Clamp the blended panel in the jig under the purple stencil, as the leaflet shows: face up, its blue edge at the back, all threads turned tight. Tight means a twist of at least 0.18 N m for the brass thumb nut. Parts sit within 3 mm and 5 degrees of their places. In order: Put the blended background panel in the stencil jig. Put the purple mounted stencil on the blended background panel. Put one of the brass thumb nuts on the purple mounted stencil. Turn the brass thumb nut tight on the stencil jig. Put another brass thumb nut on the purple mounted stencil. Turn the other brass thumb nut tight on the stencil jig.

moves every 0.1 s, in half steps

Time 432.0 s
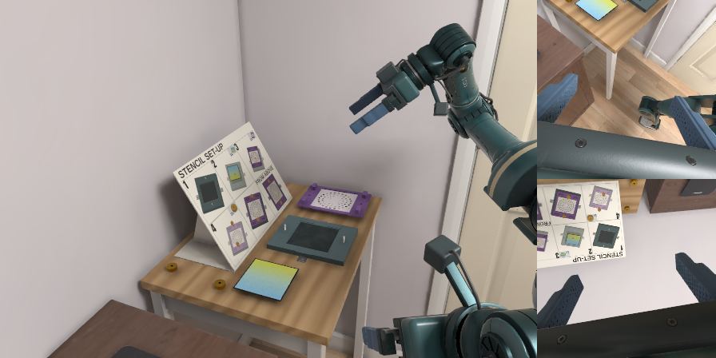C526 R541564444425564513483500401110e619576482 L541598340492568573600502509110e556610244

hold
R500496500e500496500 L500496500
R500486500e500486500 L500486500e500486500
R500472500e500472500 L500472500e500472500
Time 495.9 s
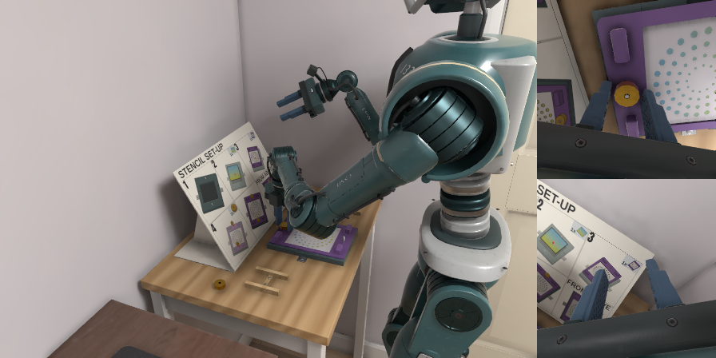C526 R505586548409539509486448584046e596624519 L507662499501600498578499437036e520606426

L500500500502388501500
L500500500500430500500
hold
hold
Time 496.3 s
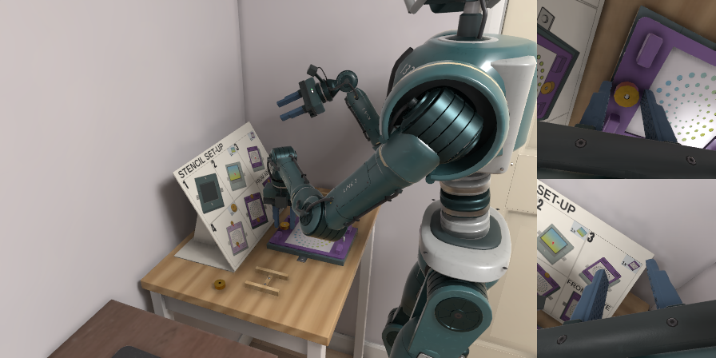C526 R505586548409539509486448584046e596624519 L507662499501600499597499474036e525609427

hold
L500500500499500502464
hold
hold
hold
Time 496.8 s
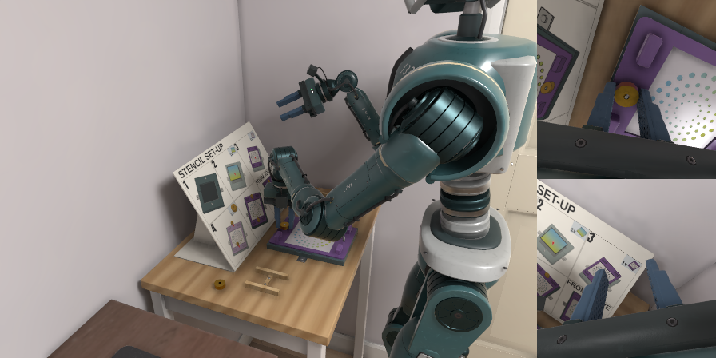C526 R505586548409539509486448584046e596624519 L507662499500600499597500474027e525609427

L500500500500528500500e484492497
L500500500500576500500
L500500500500608500500
L500500500498618499500
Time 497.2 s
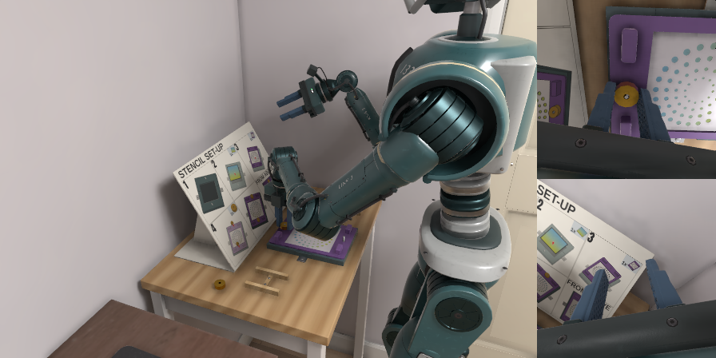C526 R505586548409539509486448584046e596624519 L507662499500600499574499433027e521607426

L500500500498620499500
L500500500498620499500e467474497
L500500500499618497500
L500500500498618499500
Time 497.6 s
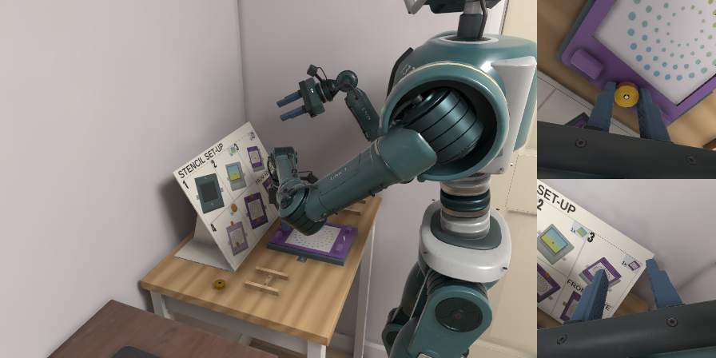C526 R505586548409539509486448584046e596624519 L507662499500600499494499400027e514602425

L500500500500620500500
L500500500500620500500
L500500500498620499500
L500500500498620499500e479472506
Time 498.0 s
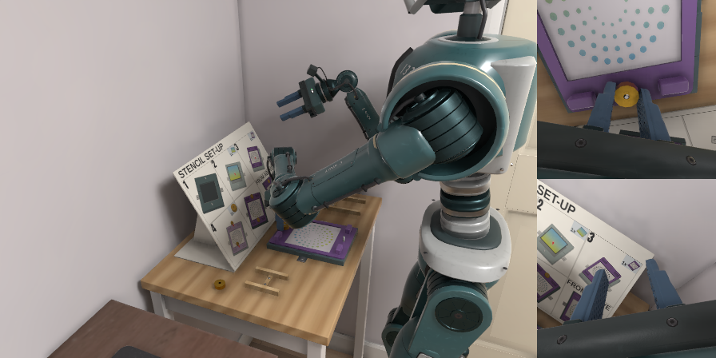C526 R505586548409539509486448584046e596624519 L507662499501600499418500443027e510598425

L500500500500620500500
L498500499500620500500
L500500500500620500500
L500500500500620500500
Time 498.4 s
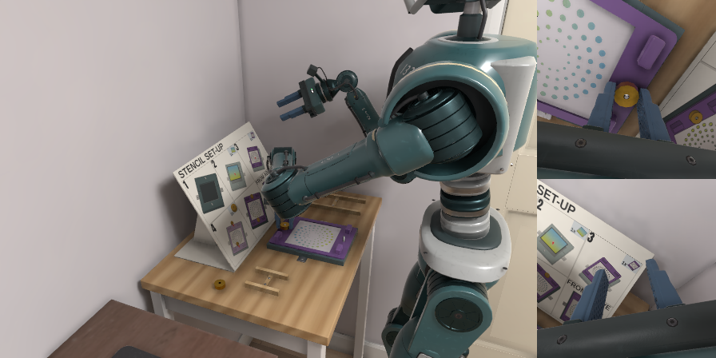C526 R505586548409539509486448584046e596624519 L507662499501600499404501529027e506593426

L500500500500620500500
L500500500500620500500e487474506
L500500500500618500500
L500500500500618500500
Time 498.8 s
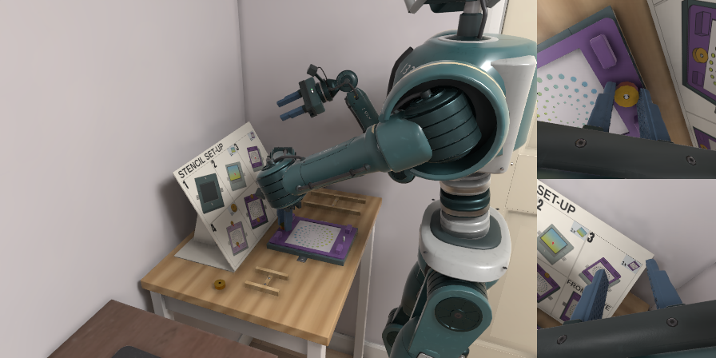C526 R505586548408539509486448584046e596624519 L507662499500600499453501588027e504588427

L500500500500620500500
L500500500500620500500
L500500500500620500500
L500500500500620500500
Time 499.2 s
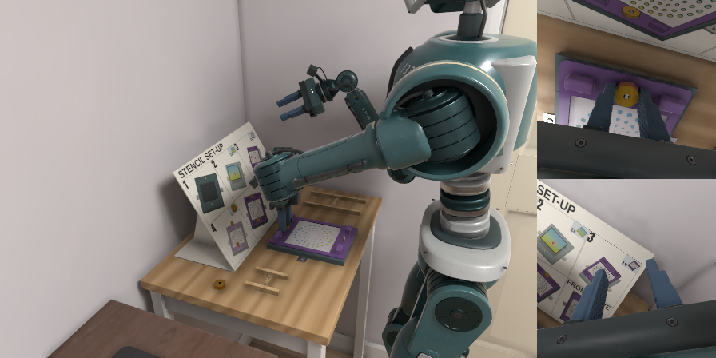C526 R505586548409539509486448584046e596624519 L507662499500600499549501587027e502585428

L500500500500594500500e494482506
L500500500500546500500
hold
hold
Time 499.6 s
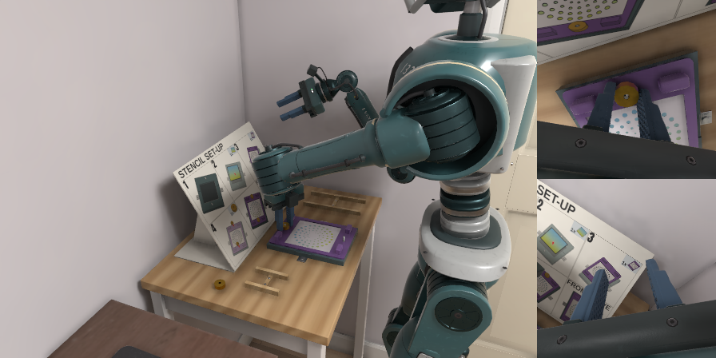C526 R505586548409539509486448584046e596624519 L507662499500600499581501559027e502582429

L500500500500500500510
hold
L500498500
hold
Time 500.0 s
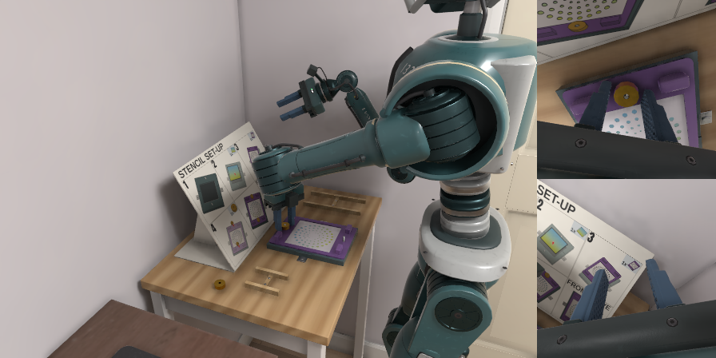C526 R505586548409539509486448584046e596624519 L507662499500600499581501559037e502582429

L498500499500492500500
L498500499500450500500
L500500500500404500500
L500500500500384500500
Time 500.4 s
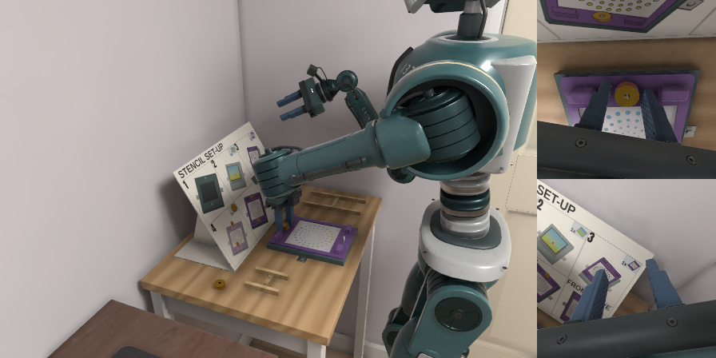C526 R505586548409539509486448584046e596624519 L506662499500600499555501584037e502584428

L500500500500380500500
L500500500500380500500e506514496
L500500500500380500500
L500500500500380500500
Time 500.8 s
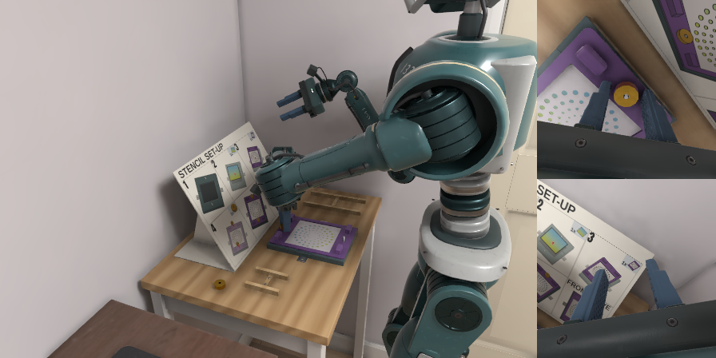C526 R505586548409539509486448584046e596624519 L506662499501600499468501595037e504588427

L500502500500382500500
L500500500500382500500e509516499
L500500500500380500500
L502500501500380500500
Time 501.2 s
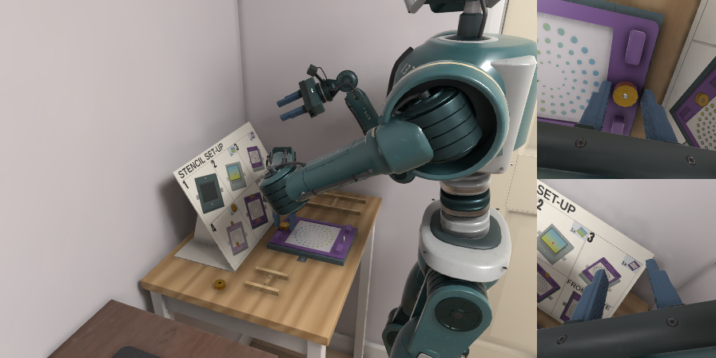C526 R505586548409539509486448584046e596624519 L506662499501600499406501535037e506592426

L502502501500380500500
L500500500500380500500
L498500499500380500500e513518500
L500500500500380500500
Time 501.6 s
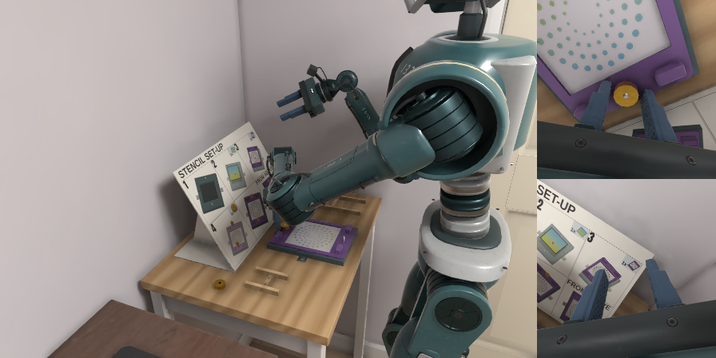C526 R505586548409539509486448584046e596624519 L507662499501600499409500458037e509597425

L500500500500380500500
L500500500500382500500
L502502501500382500500e520520503
L502502501500380500500
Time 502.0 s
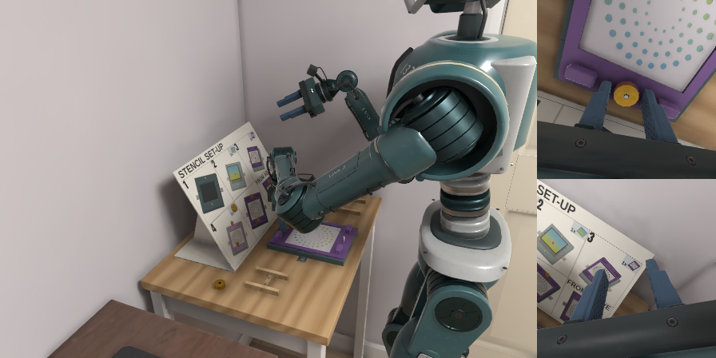C526 R505586548409539509486448584046e596624519 L507662499501600499487499401037e514602425

L500500500500380500500
L500500500500380500500
L500500500499380502500e528520505
L500502500499380502500
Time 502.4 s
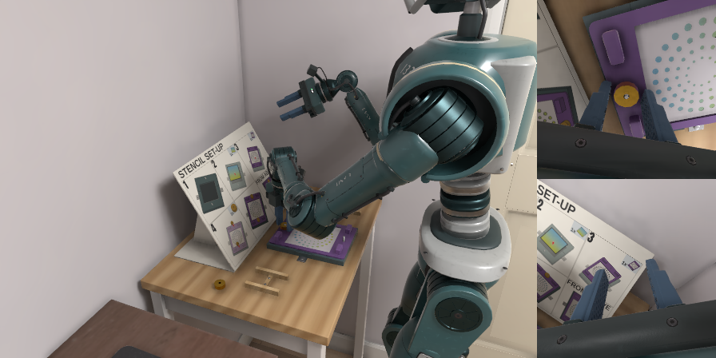C526 R505586548409539509486448584046e596624519 L507662499501600498570499429037e520606426

L500500500500390500500
L500500500500432500500
L500500500500476500500
hold
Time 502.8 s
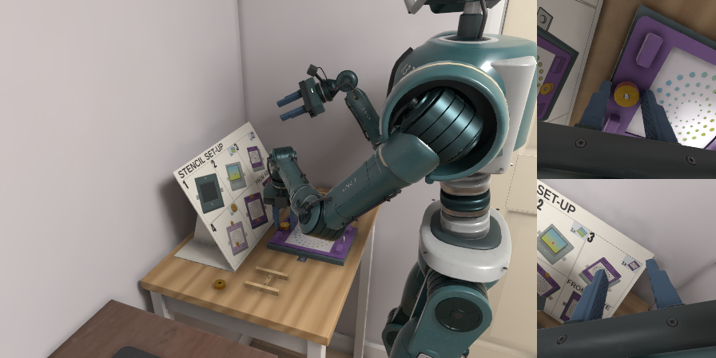C526 R505586548409539509486448584046e596624519 L507663499501600498597499474037e524609427

hold
L500500500499500502463
hold
hold
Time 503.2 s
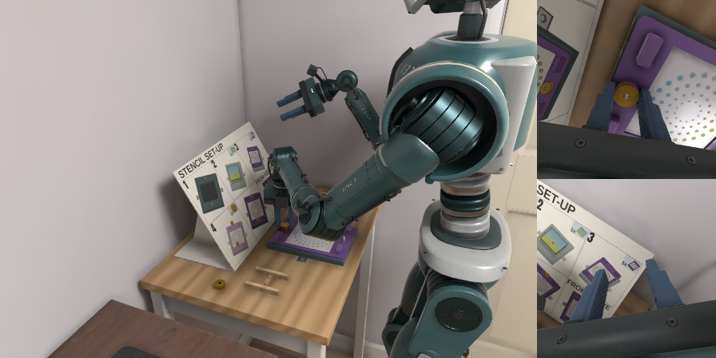C526 R505586548409539509486448584046e596624519 L507663499500600498597499475027e524609427

hold
hold
hold
L500500500500528500500
L500500500500576500500e473484493
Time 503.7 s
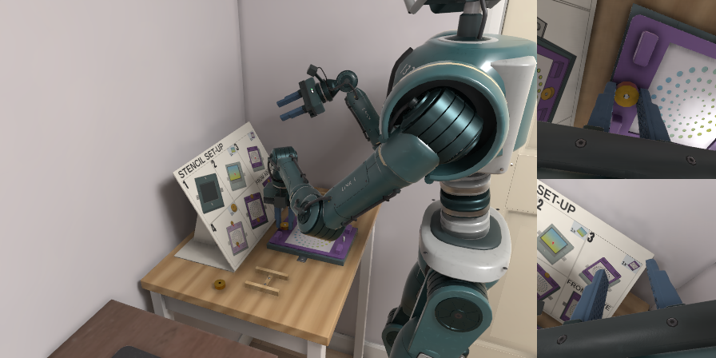C526 R505586548409539509486448584046e596624519 L507663499500600498591499459026e524609427

L500500500501608498500
L500500500501618498500
L500498500500618500500
L500498500500618500500
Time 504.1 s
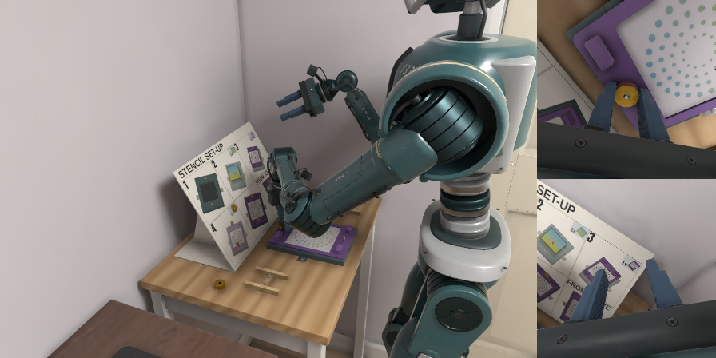C526 R505586548409539509486448584046e596624519 L507663499500600499527499404025e517604425

L500498500500620500500e469474498
L500498500500620500500
L500498500498620499500
L500498500498620499500
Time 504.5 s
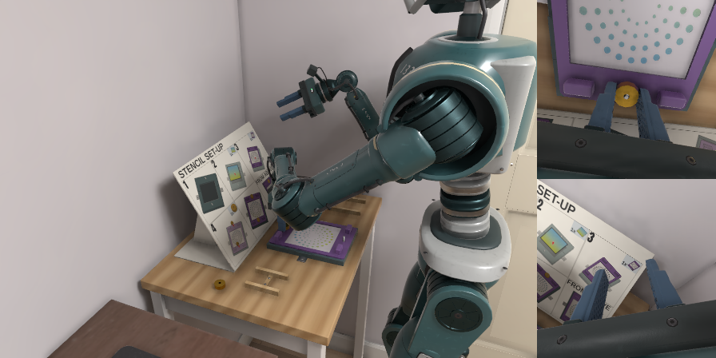C526 R505586548409539509486448584046e596624519 L507663499500600499451499413025e511599425

L500498500500620500500
L500498500500620500500e480474504
L500498500500620500500
L500498500500618500500
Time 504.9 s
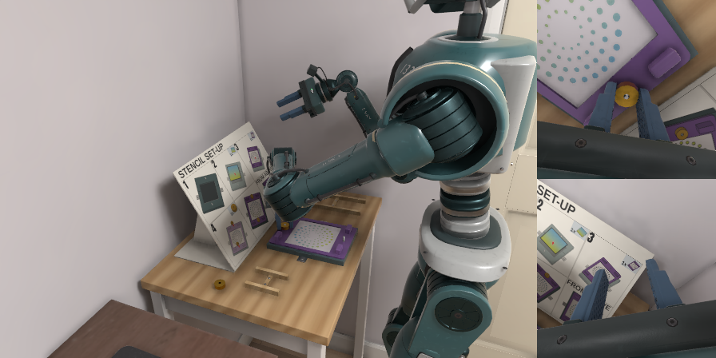C526 R505586548409539509486448584046e596624519 L507663499501600499400500495025e508594426

L500498500500618500500
L500498500500620500500
L500498500500620500500e485474506
L500498500500620500500
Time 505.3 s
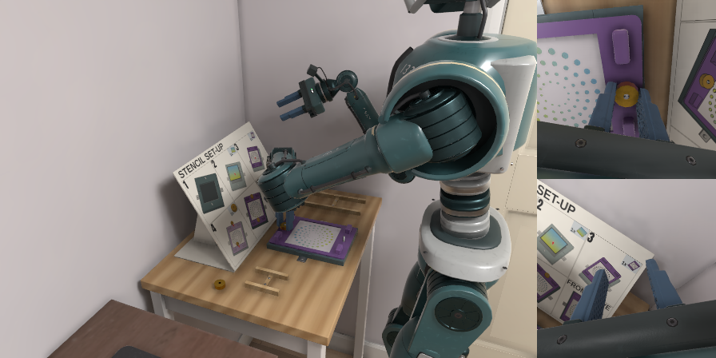C526 R505586548409539509486448584046e596624519 L507663499501600499434501575025e505590427

L500498500500620500500
L500498500500620500500
L500498500500620500500
L500498500500622500500
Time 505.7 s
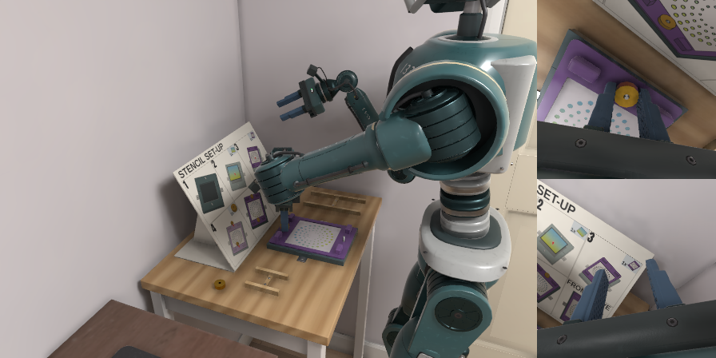C526 R505586548409539509486448584046e596624519 L507663499501600499504501600026e503586428

L500498500500598500500
L501498498500550500500
hold
hold
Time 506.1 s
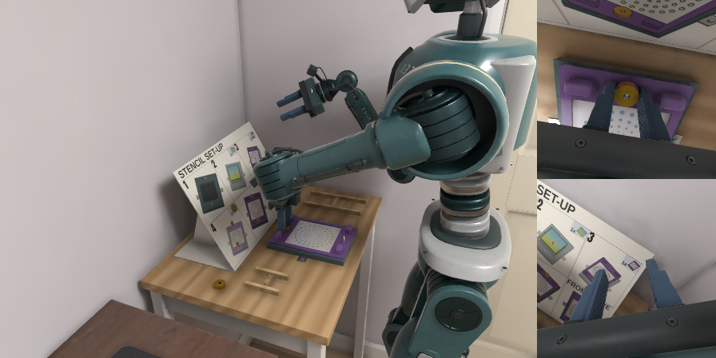C526 R505586548409539509486448584046e596624519 L507662499501600499546501589027e502585428

L500498500500530500500e495488502
L500498500500554500500
L500498500500542500500
hold
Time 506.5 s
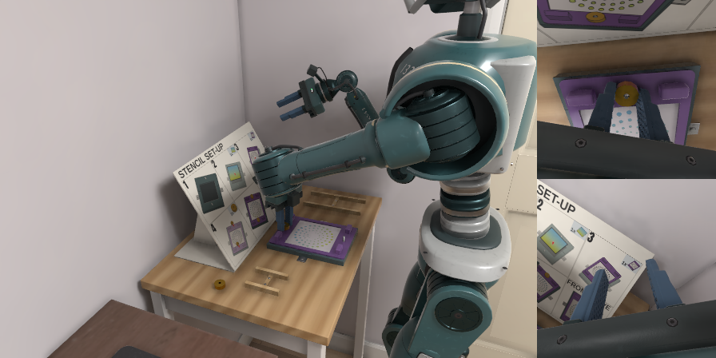C526 R505586548409539509486448584046e596624519 L507662499501600499568501573025e502583429

hold
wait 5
L500498500500500500521
hold
hold
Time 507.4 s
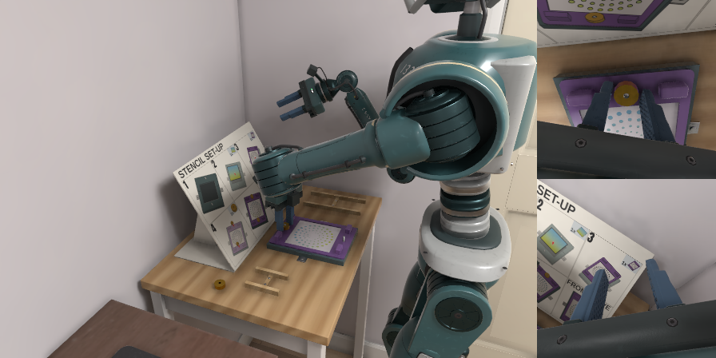C526 R505586548409539509486448584046e596624519 L507662499501600499568501573038e502583429

hold
hold
hold
L501494498
L501484496
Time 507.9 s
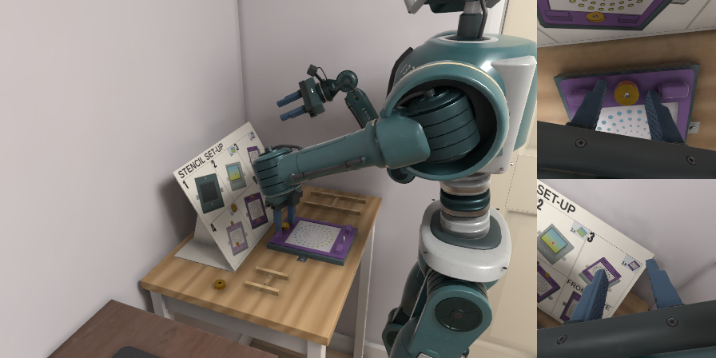C526 R505586548409539509486448584046e596624519 L507662499501600499568501573046e501583428

L501470485499494504500
L499456466499486510500
L496450437498478518500
L491454408499468527500
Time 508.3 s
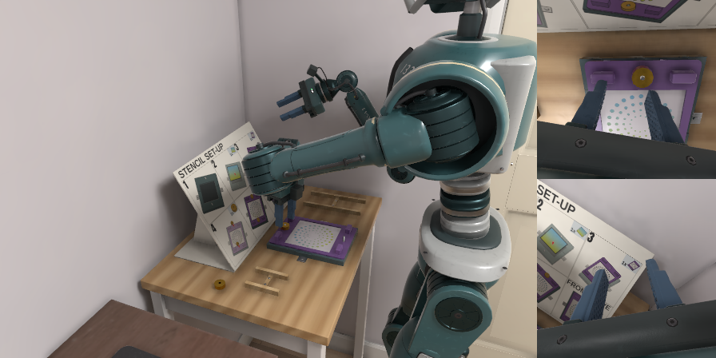C526 R505586548408539509486448584046e596624519 L507654493495600498563505578046e496578421

L478462391499460534500
L462470383502454539500
L444480386505452542500
L427488392508452543500
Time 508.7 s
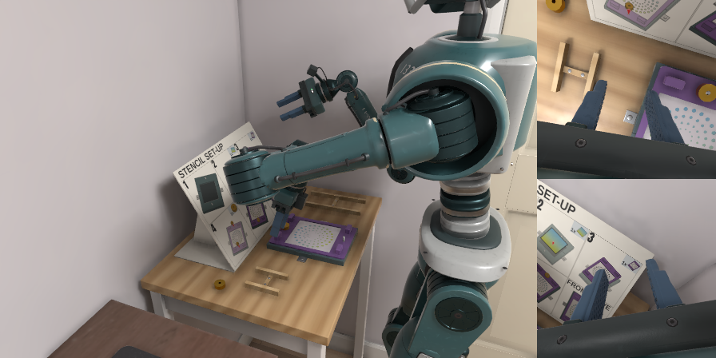C526 R505586548408539509486448584046e596624519 L499646467466594493529517594046e490574404

L412500404511454542500
L401514418513456542500e498500438
L396522435515462541500e503506454
L398528452517468537500e507514468
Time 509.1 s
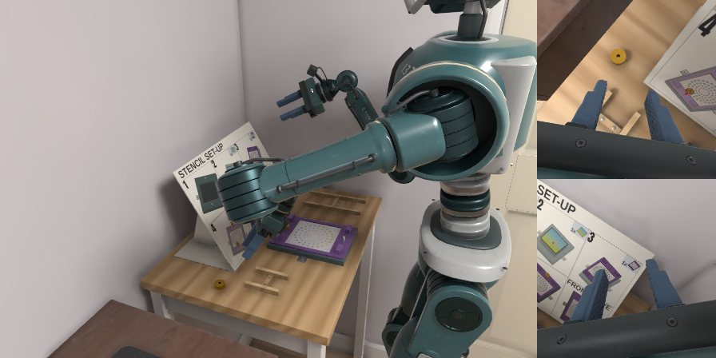C526 R505586548409539509486448584046e596624519 L478648449442580487492510599046e489574390

L416528467514476528500
L443522481510484520500
L469512492504492512500
L488506498
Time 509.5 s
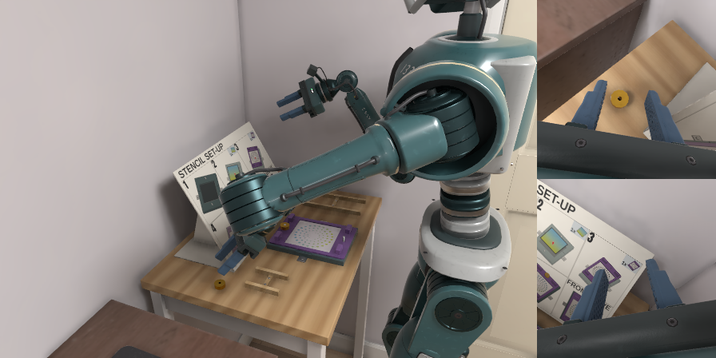C526 R505586548409539509486448584046e596624519 L465653444431571484478501598046e491577387

hold
L500500500500500500500
hold
L500510500
L501528496
